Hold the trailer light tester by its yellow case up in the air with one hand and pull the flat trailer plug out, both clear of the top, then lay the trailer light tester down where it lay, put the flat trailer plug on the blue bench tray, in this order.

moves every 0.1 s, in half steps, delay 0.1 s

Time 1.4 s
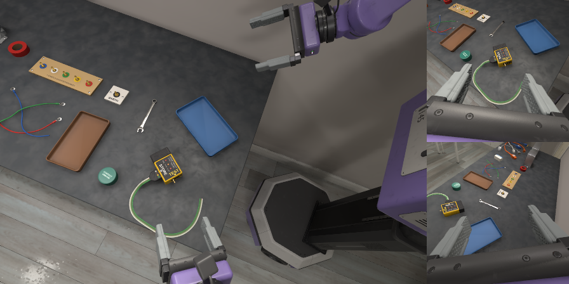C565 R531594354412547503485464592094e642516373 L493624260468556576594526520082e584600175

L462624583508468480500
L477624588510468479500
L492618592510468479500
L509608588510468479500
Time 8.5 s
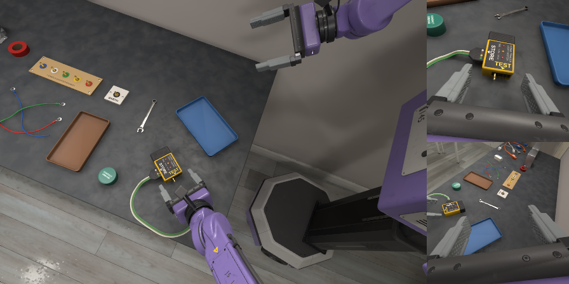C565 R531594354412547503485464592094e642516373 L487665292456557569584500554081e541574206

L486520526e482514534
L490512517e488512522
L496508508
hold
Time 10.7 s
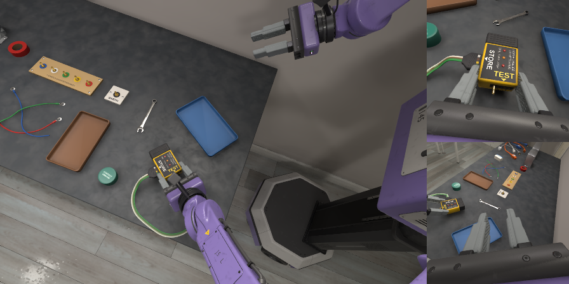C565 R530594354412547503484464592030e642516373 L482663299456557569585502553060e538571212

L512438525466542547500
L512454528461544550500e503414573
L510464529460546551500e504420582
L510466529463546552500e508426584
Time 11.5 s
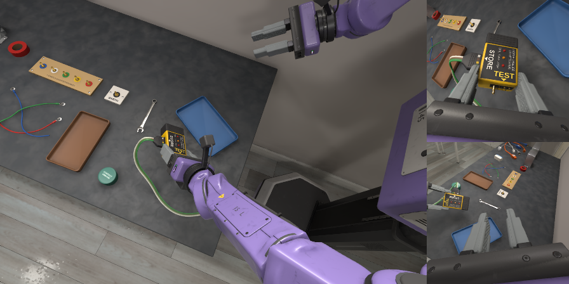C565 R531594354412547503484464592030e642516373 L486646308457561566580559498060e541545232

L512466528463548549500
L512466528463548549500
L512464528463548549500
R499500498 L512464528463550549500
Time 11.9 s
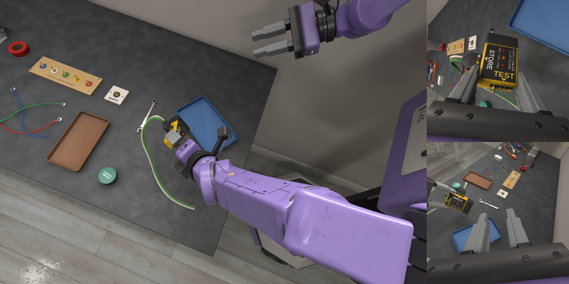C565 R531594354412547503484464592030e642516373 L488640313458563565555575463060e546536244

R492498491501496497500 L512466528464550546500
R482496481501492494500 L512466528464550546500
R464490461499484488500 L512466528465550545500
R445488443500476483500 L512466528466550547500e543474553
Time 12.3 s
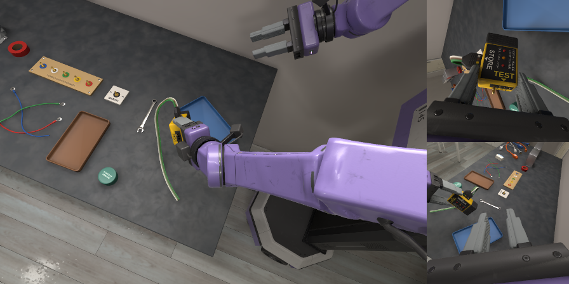C565 R529594353412548502482464592030e641516372 L490635318458566563519574435060e552530253

R424492431499464474500 L512466528466550547500e544476550
R416506429498452468500 L512466528465552545500e544478547
R428536457497442463500 L510466529464552546500e540482538
R447566493495440465500 L510466529465552545500e537484530
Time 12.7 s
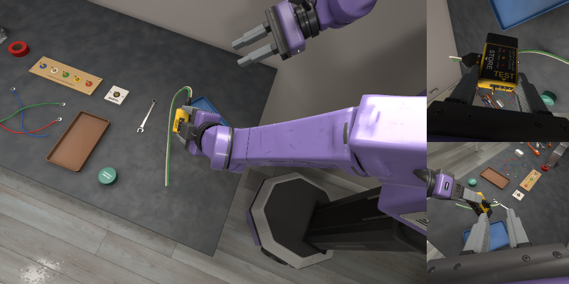C565 R518593342420559486462468587030e633517360 L492629322459567562478558422060e559526262

R469594528496444469500 L510468529468548541500
R481606544495454475500 L509472528471542536500
R482604531496470483500 L507478522479532526500
R478590510499482491500 L505484511486522519500
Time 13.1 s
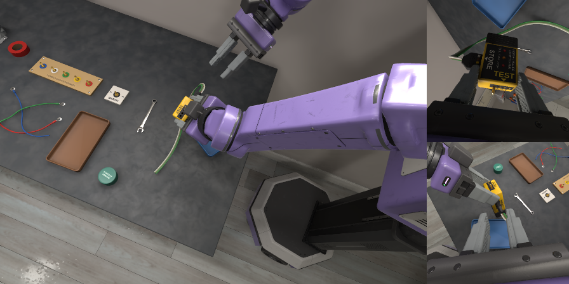C565 R511604342439571464433479572030e618529367 L493624326460569560447536423060e565524266

R477568491
R481546486
R489524491
L503498501500500500500
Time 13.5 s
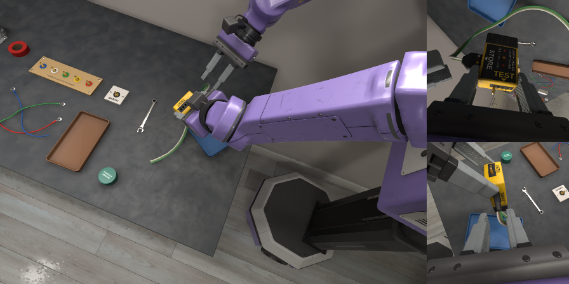C565 R507619344448574457425484564030e610539370 L494622328460570559434523428060e567523267

R500502500
hold
hold
L500498500
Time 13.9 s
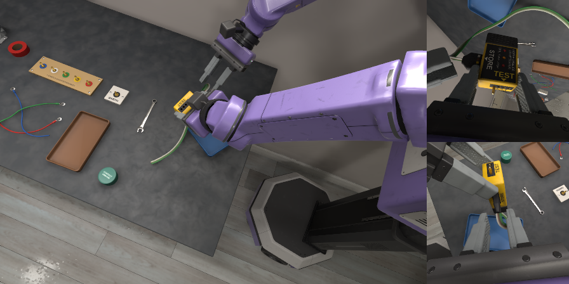C565 R506620344448574457425484564030e609540370 L494622329460570559434523428060e567523267

hold
hold
R496506498
R490514492
R484522487
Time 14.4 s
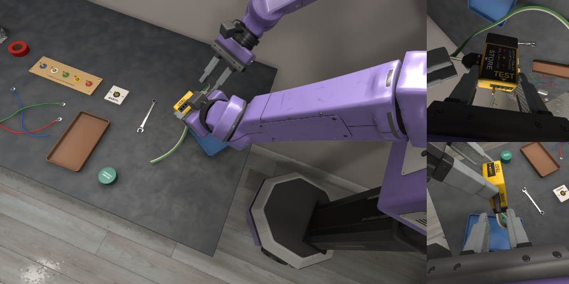C565 R506621344448574457425484564030e609540370 L494622329460570559434523428060e567523267

R480526485500498500500
R482524488
R488520489
hold
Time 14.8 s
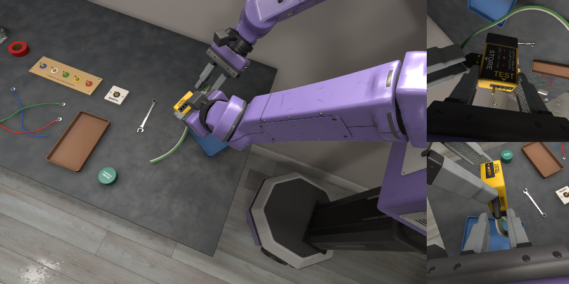C565 R504624342448574457425484564030e606544369 L494622329460570559434523428060e567523267

R498504497
hold
hold
hold
R500500500500500500470
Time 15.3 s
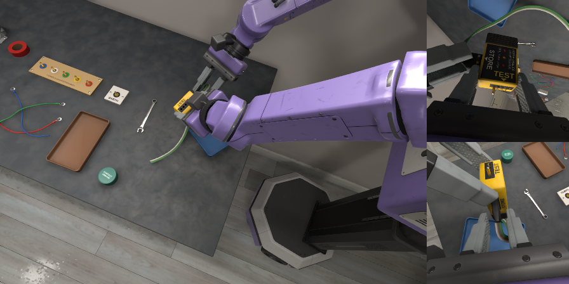C565 R502626341448574457424484563030e605546368 L494622329460570559434523428060e567523267

hold
hold
hold
hold
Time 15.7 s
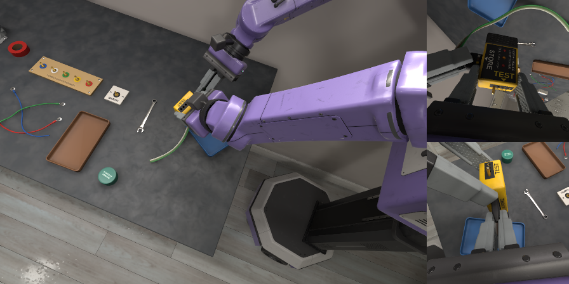C565 R502626341448574457424484563009e604546368 L494622329460570559434523428060e567523267

hold
hold
R504498502 L498500497
R506498506 L496500493498498501500
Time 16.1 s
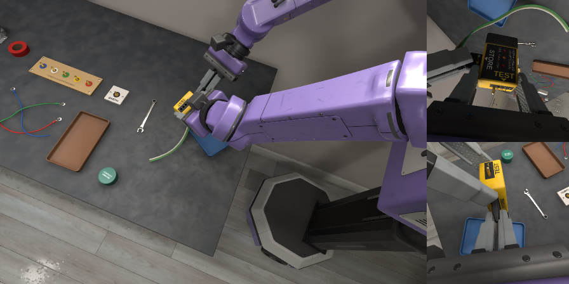C565 R502626341448574457424484563009e604546368 L494622329460570559434523428060e567523267

R507496507 L492502491
R508496509502500499500 L491504490497496502500
R509496510 L489504488
R511496512 L488504486494494506500
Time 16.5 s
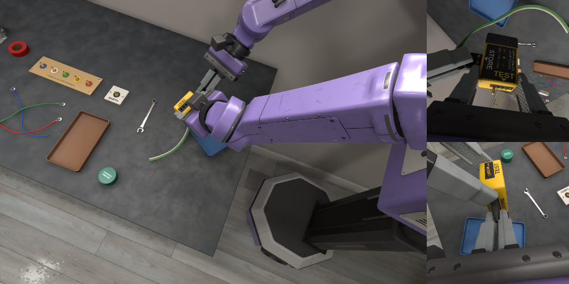C565 R502626341448574457425484564009e605545368 L494622329461570560434524429060e566523267

R511494512 L485504486
hold
R512492514 L484504484
hold
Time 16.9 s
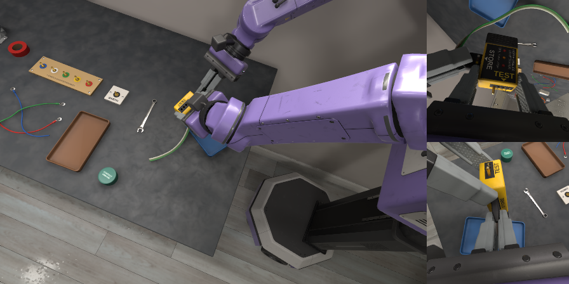C565 R503626341448574458425484564009e605545368 L494623329460569560434524429060e566523267

R512494514 L483504482
hold
R512492514 L484504484492492506500
L487504487
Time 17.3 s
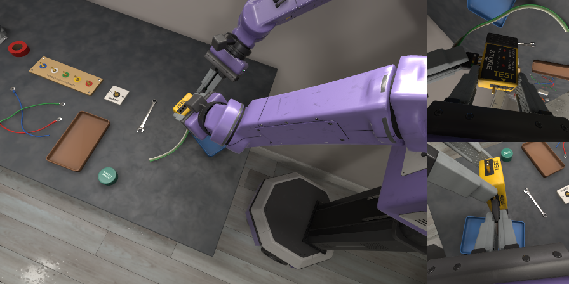C565 R503626341448574458425484564009e605545368 L494623328460569560434523429060e566523267

R505496504
R504500502 L499500498
hold
L498500497
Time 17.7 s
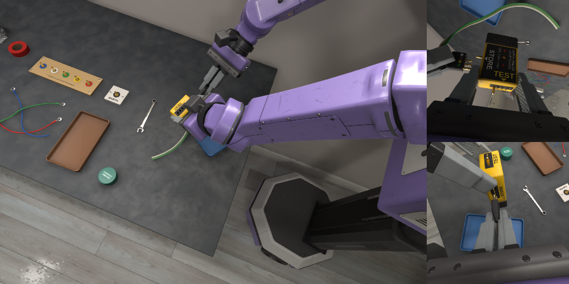C565 R504625343449575458424484563009e606544369 L492623326457570556436520426060e567524269

R503498501 L499500498500498500500
R504498502 L499500498
R504498502 L499500498498498501500
R502498503 L498500497
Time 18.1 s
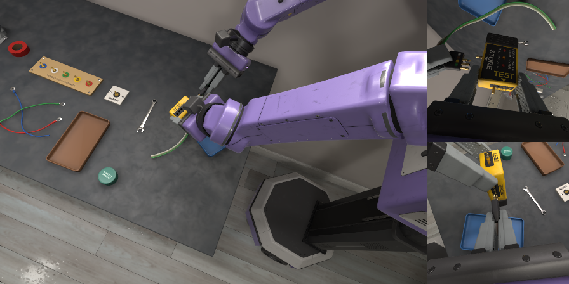C565 R505625343449575458424484563009e606543369 L492624326456571556436519426060e567524269

hold
hold
hold
hold
R504486502499506498500 L501500497503496498500
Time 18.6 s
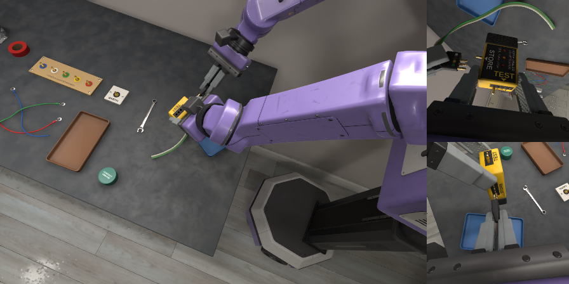C565 R505625344449575458424484563009e606543370 L491624326456571555436519425060e567524269

R505468504497510495500 L499504496507490493500
R507436507493522493500 L498510489516480484500
R509410510489530488500 L498516482522470475500
R511392512488536486500 L496522476531460467500
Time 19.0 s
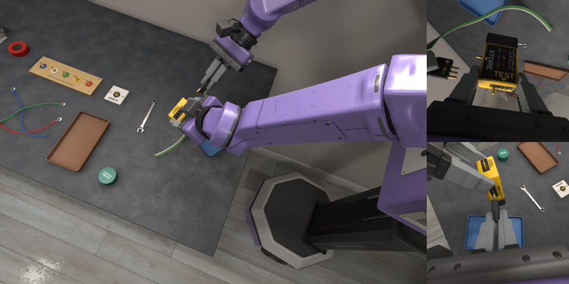C565 R505619344447575460429488570009e608540368 L491625325456570556443526422060e566524269

R511388512487538485500 L495528475535454462500
R509410510489532488500 L494530473538450460500
R506436508492522491500 L491532472539450457500e463518470
R503466505 L491530472539450457500e461518464
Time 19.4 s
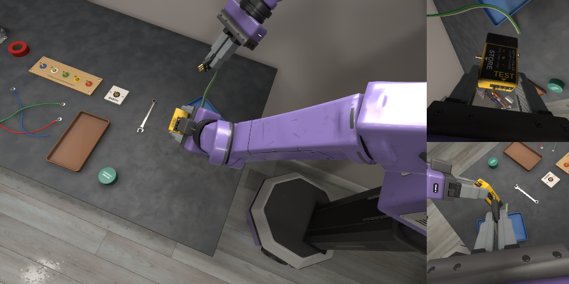C565 R507602346446577465444498583009e615530361 L490630321456569558473552419060e561526264

L492532474540450456500e458522456
R500496500500502500500 L492530474539450457500
L494530473539450454500
L494528473539450454500
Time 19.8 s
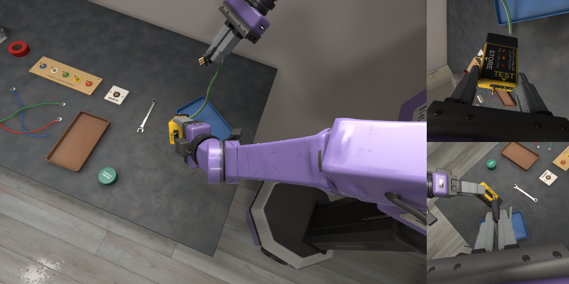C565 R507599347446577466447500585009e616528359 L488636316456566560512571431060e554530257

L494530473539452454500
L493530471539452454500
L491530472539452454500
L492530474541454453500e467544430
